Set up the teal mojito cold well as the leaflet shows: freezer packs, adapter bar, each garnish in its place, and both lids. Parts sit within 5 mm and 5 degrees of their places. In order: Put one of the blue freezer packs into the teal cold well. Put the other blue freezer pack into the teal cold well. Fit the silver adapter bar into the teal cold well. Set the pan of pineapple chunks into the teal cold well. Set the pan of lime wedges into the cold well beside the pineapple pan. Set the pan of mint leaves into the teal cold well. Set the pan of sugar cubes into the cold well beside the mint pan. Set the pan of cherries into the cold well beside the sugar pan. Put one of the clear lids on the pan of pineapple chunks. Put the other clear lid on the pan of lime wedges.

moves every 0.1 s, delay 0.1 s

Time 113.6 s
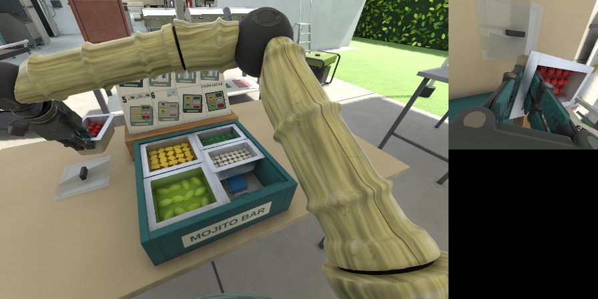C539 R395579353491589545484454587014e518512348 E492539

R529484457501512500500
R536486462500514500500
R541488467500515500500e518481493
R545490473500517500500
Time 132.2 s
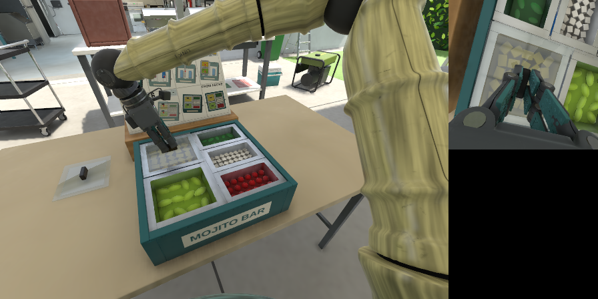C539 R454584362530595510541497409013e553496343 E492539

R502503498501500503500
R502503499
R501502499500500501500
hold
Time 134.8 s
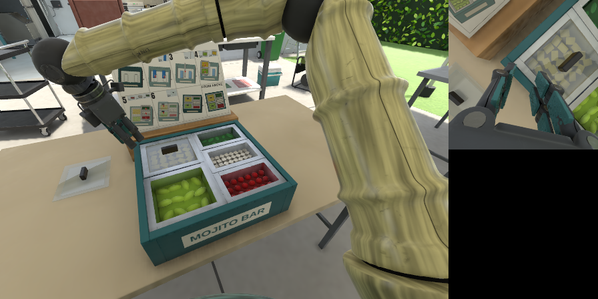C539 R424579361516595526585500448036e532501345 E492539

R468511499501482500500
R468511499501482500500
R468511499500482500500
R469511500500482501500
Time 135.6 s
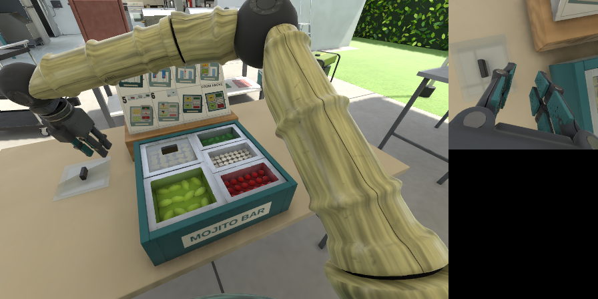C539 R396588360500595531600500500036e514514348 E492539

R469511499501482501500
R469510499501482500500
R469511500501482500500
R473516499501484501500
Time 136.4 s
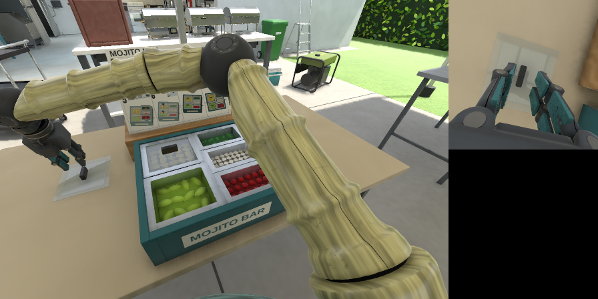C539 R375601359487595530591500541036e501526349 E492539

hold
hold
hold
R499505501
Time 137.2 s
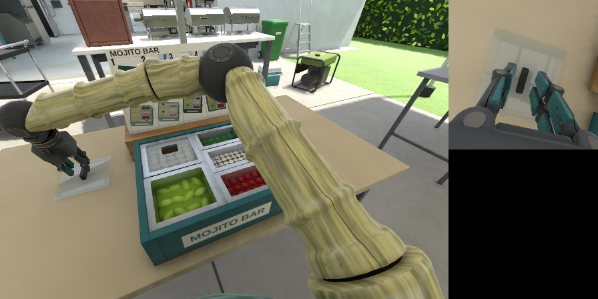C539 R374611361487594530591500540036e500531350 E492539

R500511501
R500505500
hold
R500500500
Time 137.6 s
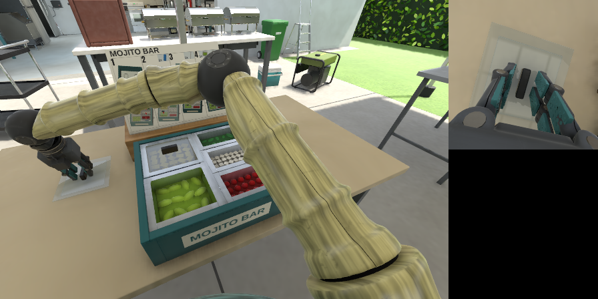C539 R374613361487594530591500540036e499532350 E492539

R500499500500500500464
hold
R500500500
hold
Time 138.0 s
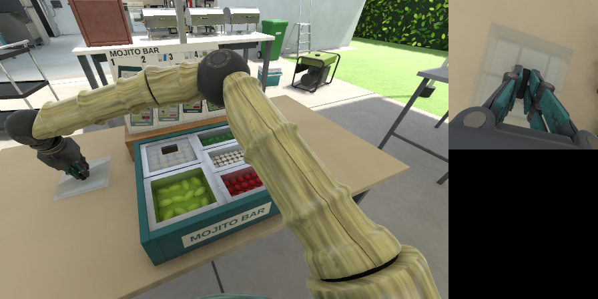C539 R374613361487594530591500540013e499532350 E492539

hold
hold
R500494500
R501485500
R503472498500498500500
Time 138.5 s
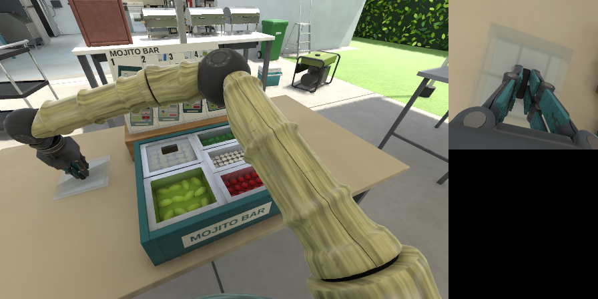C539 R374610361487594530591500540013e500531350 E492539

R507461494500496500500
R516457487500492500500
R524457481499487500500
R531460478499484500500
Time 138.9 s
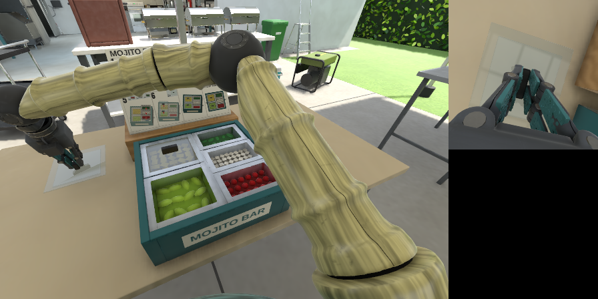C539 R380593356483594529586500552013e510521350 E492539

R535464477500482500500
R537470477500481500500
R538474479499481499500
R539478481499481499500
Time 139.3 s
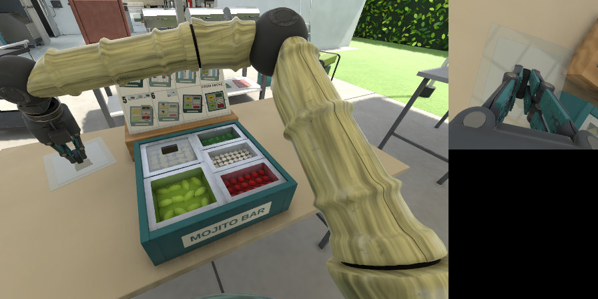C539 R399578345474594522565500576013e530515353 E492539

R540482482499481499500e546505510
R542486484499481499500
R543490486499481499500
R543493485499481500500
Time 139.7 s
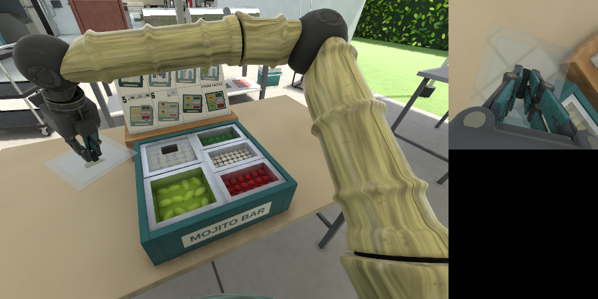C539 R417572338469594514541500591013e550517357 E492539

R542496486499480500500
R542498488499480499500
R543500488500481499500e543520505
R544501487500481499500
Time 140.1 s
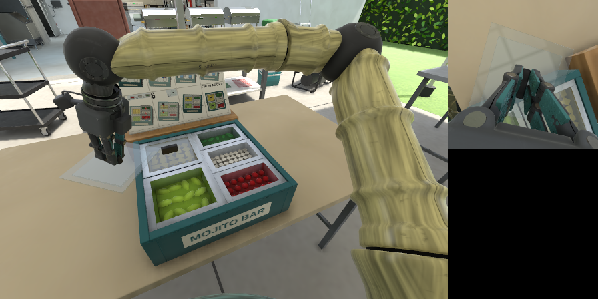C539 R434571334467594506517499599013e570524360 E492539

R544501489499481499500
R544500489499480499500
R544500488499480500500
R544500488499481500500e540524496
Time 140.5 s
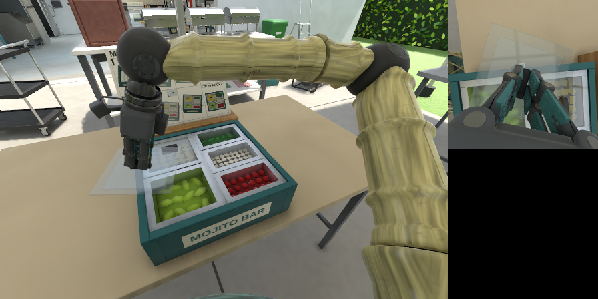C539 R453571329466594497487499599013e589533359 E492539

R543501488500481499500e537524496
R539505489500482499500
R533507491499485499500
R520511495499491499500
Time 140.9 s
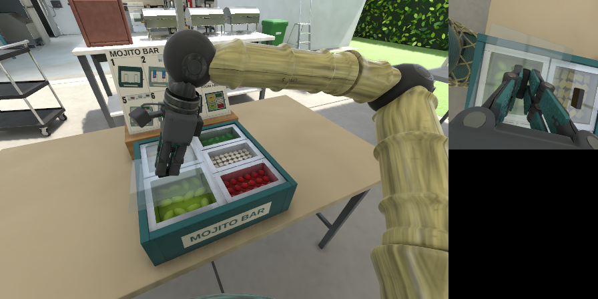C539 R471573324469594488461499592013e604542357 E492539

R508513498
R501510500
R500503500
hold
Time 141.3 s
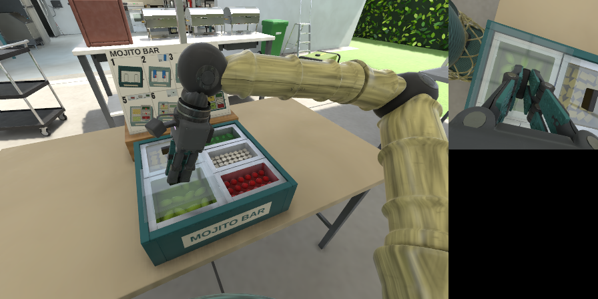C539 R472576324469594487460499592013e606545356 E492539

hold
hold
R499499500500499500500
R499501500501499500500
R500504500502500499500
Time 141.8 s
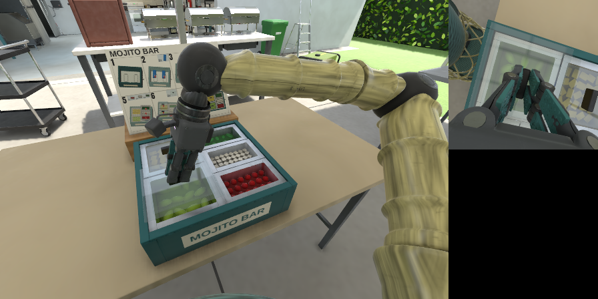C539 R472577324470595488459499591013e606545357 E492539

R501508501502500499500
R501514501503500499500
R500516501
R500512500
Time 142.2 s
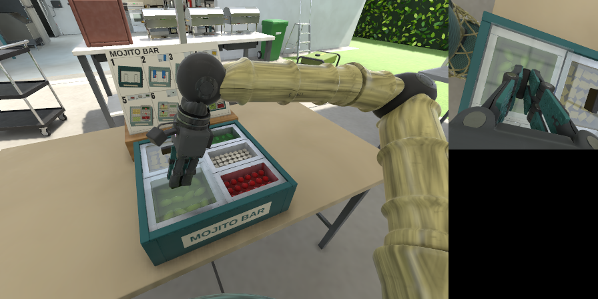C539 R472583325471595491459496591013e606545357 E492539

R500506499
R499502498
R499500497e498504502
R499500497e498504502
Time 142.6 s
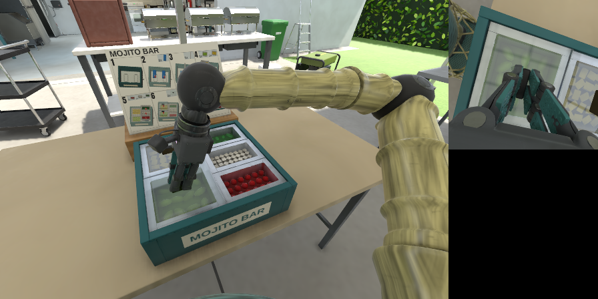C539 R472584324471595491459496591013e605547357 E492539

R499501498e499502501
R500502500498500501500e502503499
R500503501497500501500e504506500
R500504502497500501500
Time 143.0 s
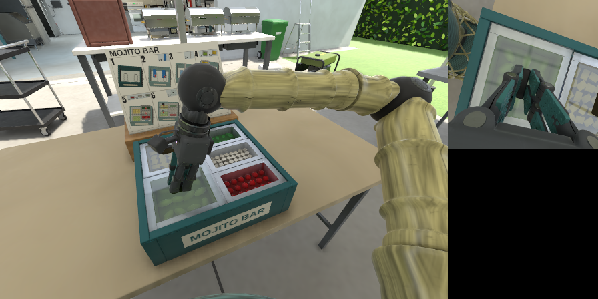C539 R472584324470595488459498591013e606548358 E492539

R500503502
hold
hold
R500502500500500500516
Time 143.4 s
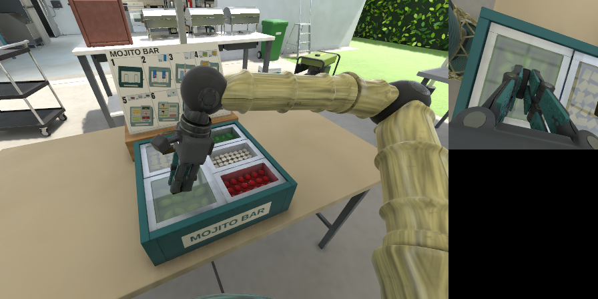C539 R472585324469594487459499591013e607550358 E492539

hold
hold
hold
R499498499
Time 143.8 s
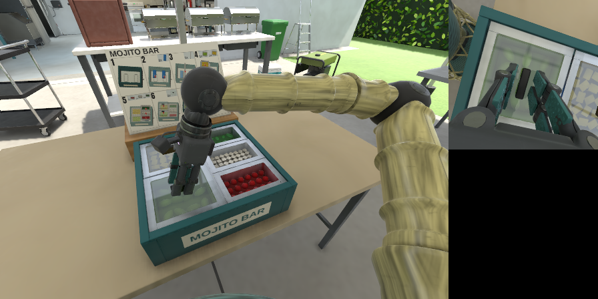C539 R472585324469594487459500591030e607550358 E492539

R499495500
R500489500500500500540
R501479501500500500540
R504471504500500500540
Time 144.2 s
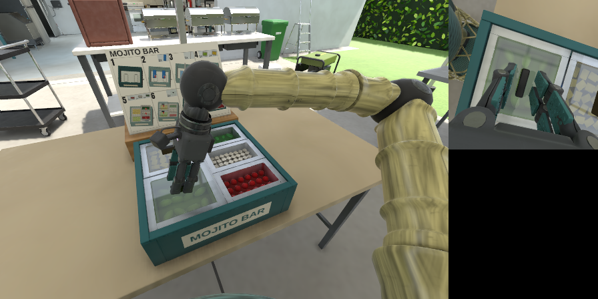C539 R473580324469594487459499591056e607547357 E492539

R510465510500500500524e508490493
R515461515
R518460518
R517461517
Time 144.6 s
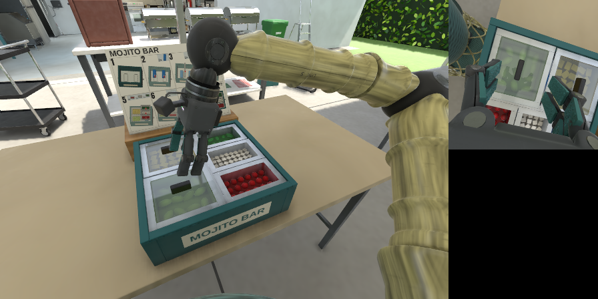C539 R479564330469594487459499591080e612542353 E492539

R515466515
R513472513
R509480509e503497497
R505488505
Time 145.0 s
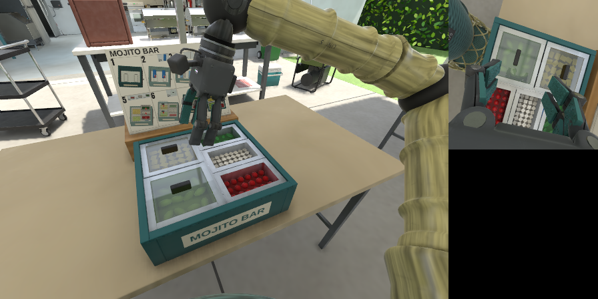C539 R484551336469594487459499591080e615539350 E492539

R502495502
hold
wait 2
R499500500
hold
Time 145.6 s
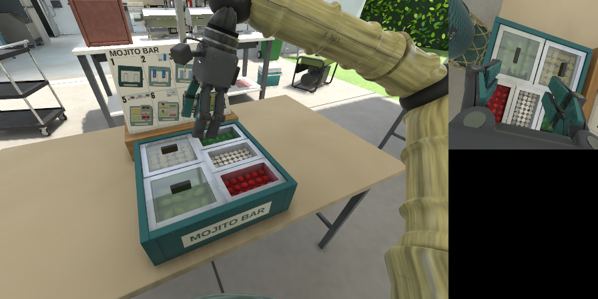C539 R485549336469594487459499591080e615538350 E492539

R498500500
hold
hold
hold
hold
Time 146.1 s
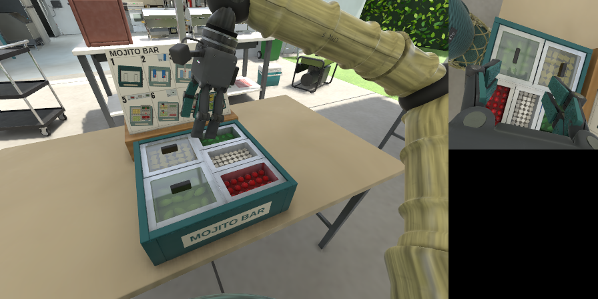C539 R485550337469594487459499591080e615538350 E492539

hold
hold
hold
hold
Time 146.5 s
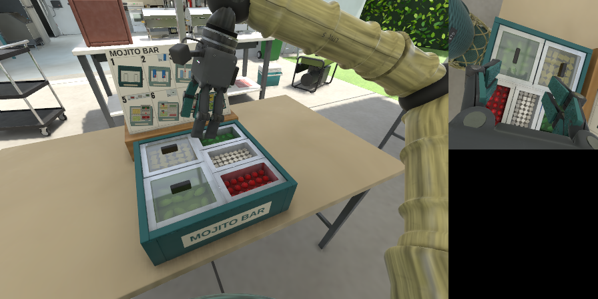C539 R485549337469594487459499591080e615538350 E492539

hold
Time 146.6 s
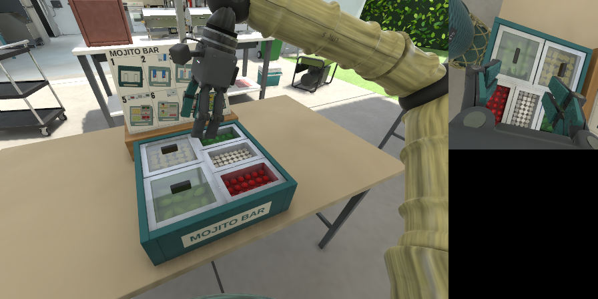C539 R485550337469594487459499591080e615538350 E492539

hold
R500500500
done
